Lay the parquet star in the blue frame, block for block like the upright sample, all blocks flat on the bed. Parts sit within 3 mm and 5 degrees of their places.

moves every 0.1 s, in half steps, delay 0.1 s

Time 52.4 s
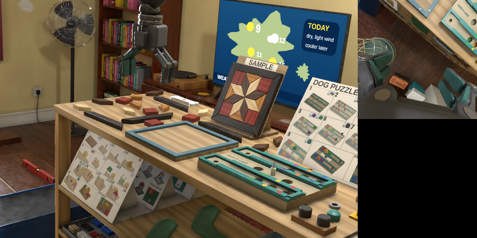C516 R480572587500600500587500450112e411416604

hold
R500504500
R498516500e500516500
R498530500e498532500
R500544500e502544500
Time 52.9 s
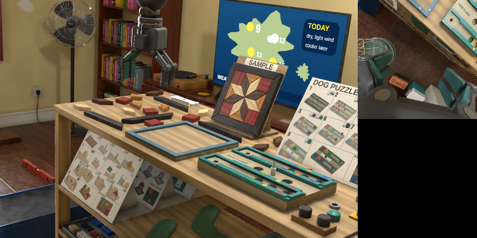C516 R480575587500600500587500450112e412418604

R500550502e506546498
R498550502e504546498
R498544500e500544498
R498540500e498542500
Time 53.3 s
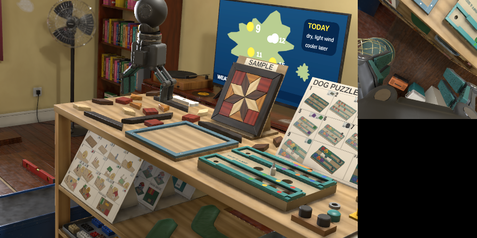C516 R480585587500600500587500450112e413427604

R498540500e500542500
R500538500e500540500
R500536500e498538500
R500528500e490534502
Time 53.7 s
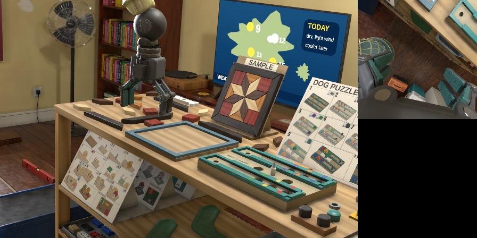C516 R480594587500600500587500450112e413437604

Re490520504
hold
hold
hold
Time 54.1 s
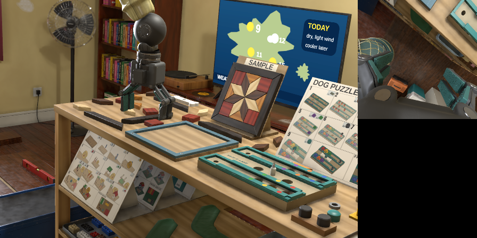C516 R480596587500600500587500450112e411441604

hold
hold
B507500499
B521500498
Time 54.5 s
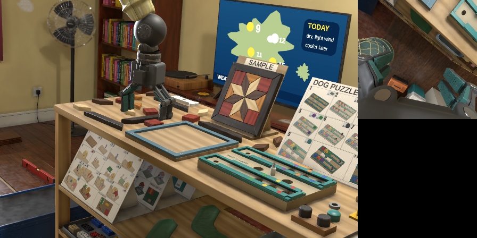C516 R480597587500600500587500450112e411441604

B535500497
B547500496
B554500495
B556500494
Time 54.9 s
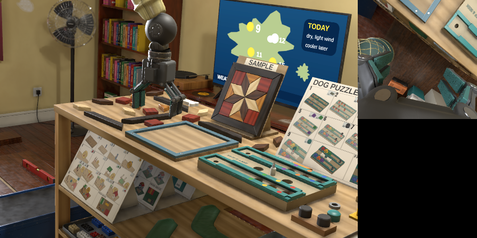C516 R489597600500600500586500449112e418441615

B554500494
B546500495
R498500500 B534500497
B519500499
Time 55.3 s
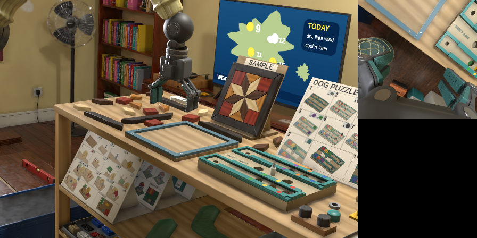C516 R499597614500600500585500448112e430441633

B511500497
B517500489
B530499479
R506504506 B542499470
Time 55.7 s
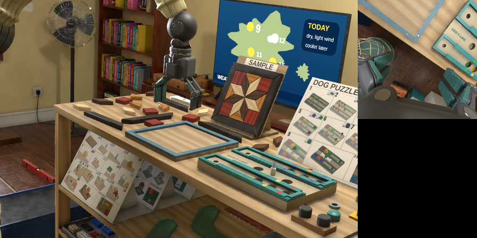C516 R502596616500600500584500446112e434441637

B552498465
B556498462
B554498464
B548498468
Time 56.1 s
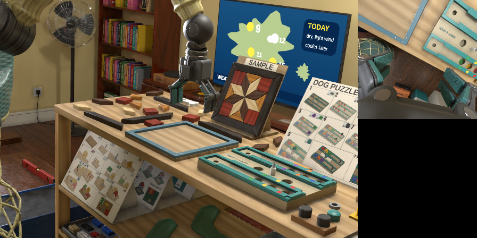C516 R513597615500600500579500438112e447441642

B537499475
B523499486
R496498500
hold
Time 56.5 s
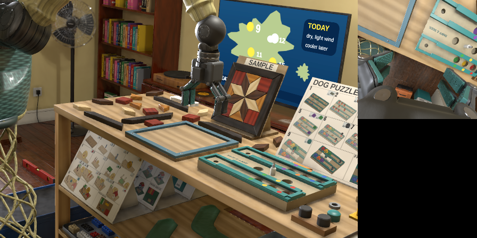C516 R522597613499600500574501432112e457441644

hold
hold
hold
hold
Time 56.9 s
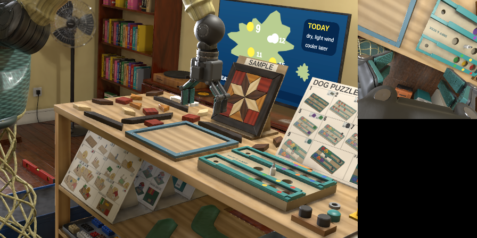C516 R521597613500600500574500433112e457441645

hold
hold
hold
hold
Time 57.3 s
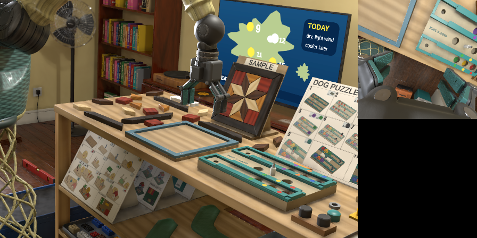C516 R521597613500600500574500433112e457441645

R497502514500498500460
R495504532500494500460
R492506560500486500460
R489512584500482500460
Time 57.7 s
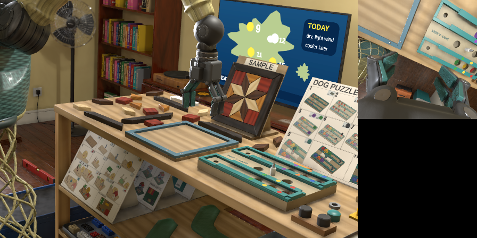C516 R521598617500600500576500435083e457441646

R488516600500478500473
R488516608500476500500e488504552
R486516612500476500500e488506556
R486516612502478500500e488506552
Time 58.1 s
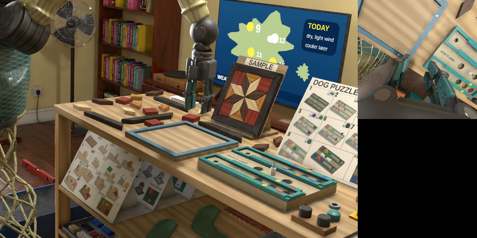C516 R518601639499600499586500449044e455442656

R486516612502476500500
R488516612502476500500
R488516610502476500500
R488516612502476500500
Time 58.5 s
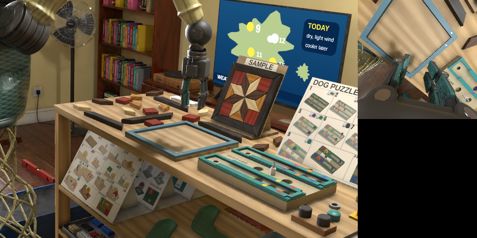C516 R515605663499600499594500465044e452444668

R488516612502476500500e488516556
R488516612502476500500
R488516612502476498500
R486516610502476500500
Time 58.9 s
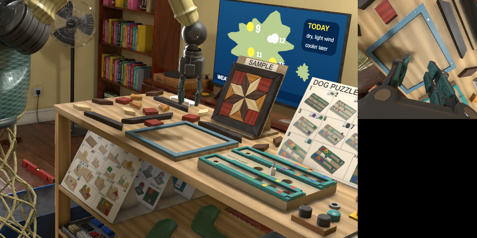C516 R512609687500600499598500482044e449448681

R488516612502476500500
R488518612500476500500
R488518612500476500500e484528557
R488516612502476500500e484528555
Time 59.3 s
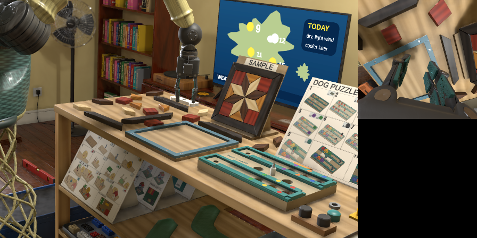C516 R509613712500600499600500500044e446453693

R488516610502476500500
R488516610502476498500
R488516612502476498500
R488516612502476500500
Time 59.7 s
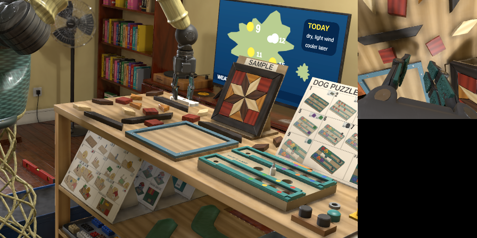C516 R506616736500600499598500519044e442460705

R488516612502476500500e488540548
R488518610502476500500
R486518612500476500500
R488516612500476500500
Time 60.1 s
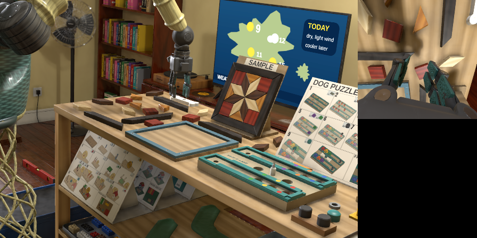C516 R504620760500600500593501536045e439468716

R488518610502476500500
R488518610502476498500e490550544
R488518604502478498500e488552544
R486518600502480500500e494554538
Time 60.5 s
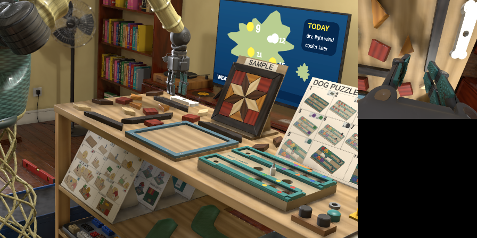C516 R501624784500600499585500552044e437479726

R489520588502482500500e507550526
R493522570502484500500e522542513
R498524544502490500500e524532505
R499522522502496498500
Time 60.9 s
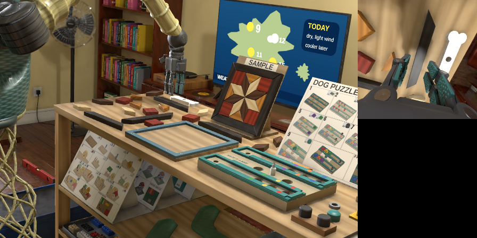C516 R499629801499600499578501563044e438491732

R498514508
hold
hold
hold
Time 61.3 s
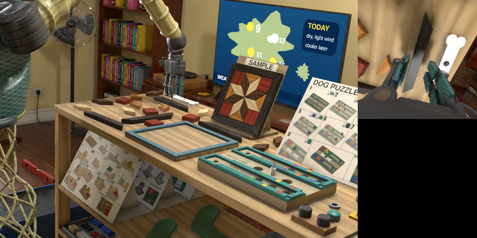C516 R498631803500600500577500563044e440494733

R500508498
R498518498
R496528498
R496532498
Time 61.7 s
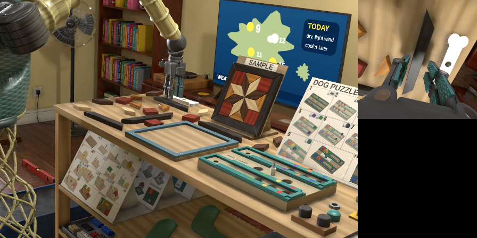C516 R498634802500600500577500563044e440495734

R498530500
R500520500
R500510500
hold
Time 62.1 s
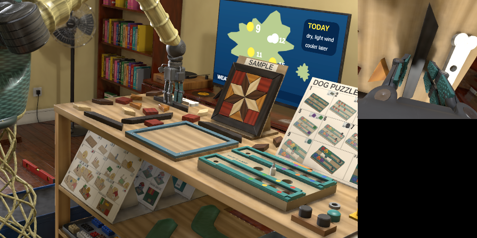C516 R498639802500600500577500563045e441498735

hold
R498500500500500502460
R498500500500500502460
R500500498500500500460
R500500500500500500471
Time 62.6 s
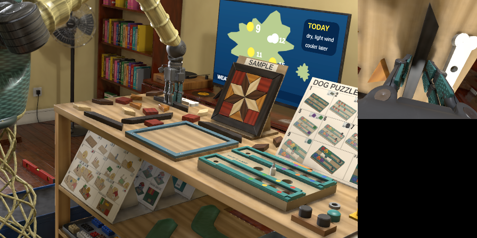C516 R498640802499600500577500563028e442499735

R498498500
R498486500
R500470498
R501448486500504500500
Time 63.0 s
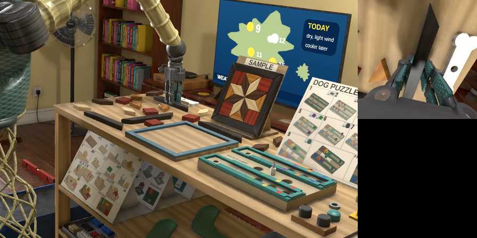C516 R498639802499600500577500563029e442498734

R499432468500512500500
R498436442500522500500
R497454418500532500500e475432471
R496476404498536500500
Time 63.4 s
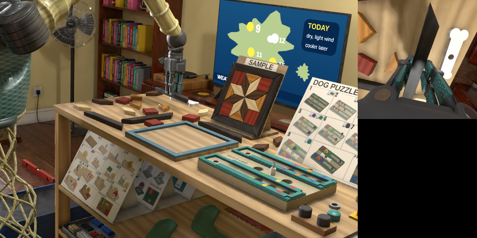C516 R498627796500600501583500556029e439486729

R496492402498536500500
R498498402498536502500
R498500402498538502500
R498500402498538500500
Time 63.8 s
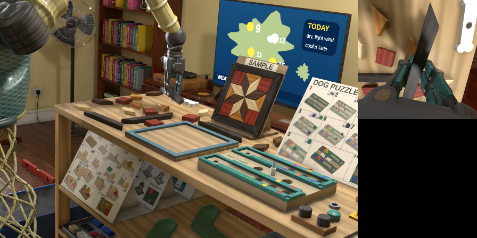C516 R497624775500600501595500532029e436475723

R496498402500538500500e497468476
R496498404500536500500
R496500402498536500500
R498500402498538500500
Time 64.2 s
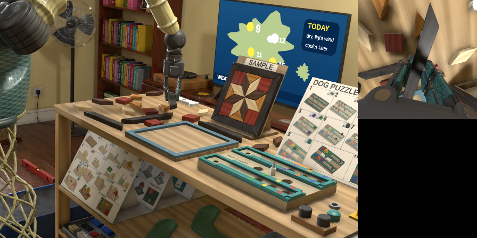C516 R497624753500600501600500504029e437467717

R498498402498538500500
R496498404500536500500
R496498404500536502500
R496500402498536502500e515482469
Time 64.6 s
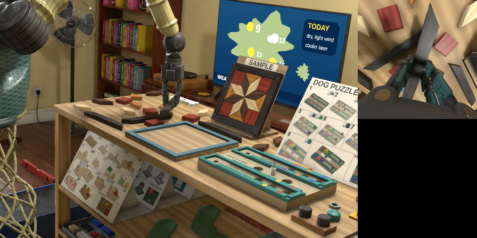C516 R496624732500600501597500476029e439461709

R498500404498536500500e513484471
R496500408498536500500e517484467
R495500414500534500500e521486463
R497502422500530500500
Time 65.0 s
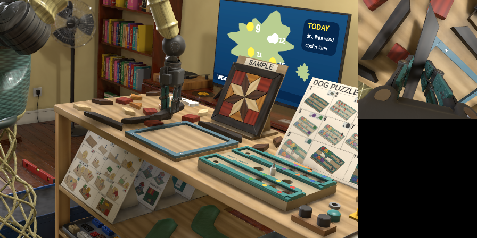C516 R496624714500600500589500454029e444457701

R499506434498524500500
R498512456498516500500
R497516476498510500500
R498510490
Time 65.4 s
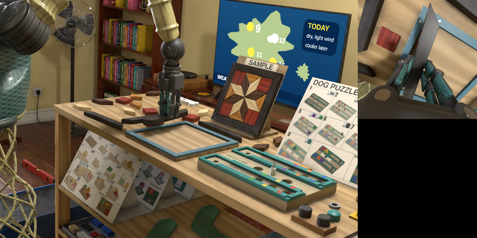C516 R495625697500600500577500436029e449456694

hold
R500498500
hold
R500502500
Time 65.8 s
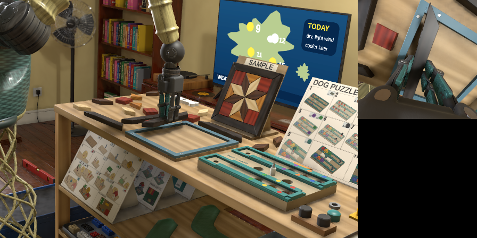C516 R495627696500600499575500434029e450457694

R498512502
R496524502
R496534500
R496536500502502500500
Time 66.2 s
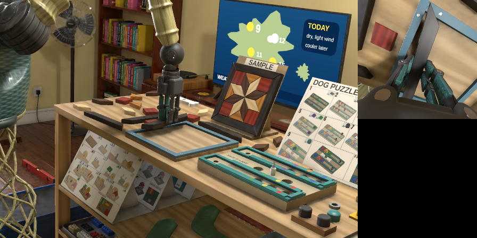C516 R495630696500600499575500434029e453459694

R494526504502506500500
R492512508500508500500
R488504510500510500500
R486500511500512500500
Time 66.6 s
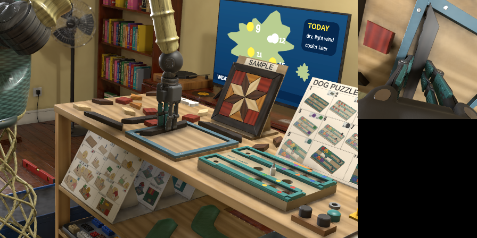C516 R494635697500600500573500432029e457462694

R488500512500512500500
R490500510500512500500
R490502510500510500500
R492502508500508500500
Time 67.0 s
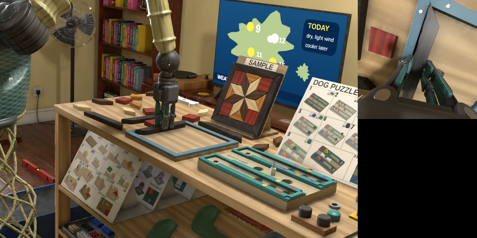C516 R491636699500600500567500426029e455463697

hold
R500500502
hold
hold
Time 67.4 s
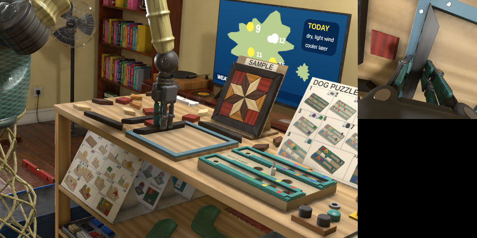C516 R490636700500600500564500423029e455463698

R498498500500500500511
hold
hold
R500500500
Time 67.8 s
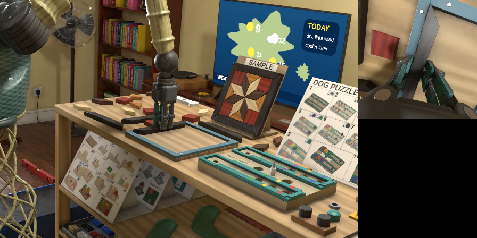C516 R490636700500600500564500423040e455463698

R500498500
R500488500
R498476500
Re492484490
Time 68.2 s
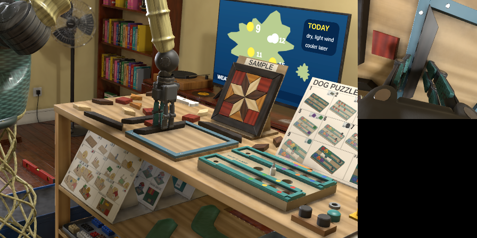C516 R490635700500600500564500423040e454462698

R498494500e513490476
Re521494469
R502500500e521494467
Re521496469
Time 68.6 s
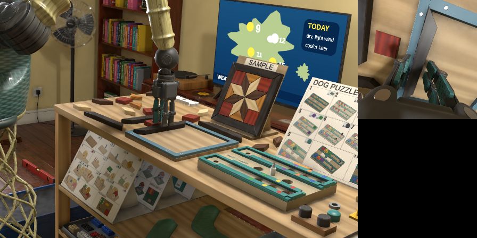C516 R490633700500600500564500423040e455460694

Re519496473
Re519498475
Re519498475
Re517498475
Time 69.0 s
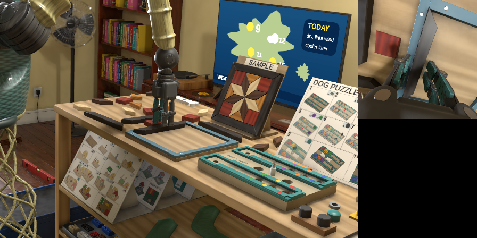C516 R490633700500600500564500423040e459459688

Re517500475
Re515500475
Re515500477
Re515500477
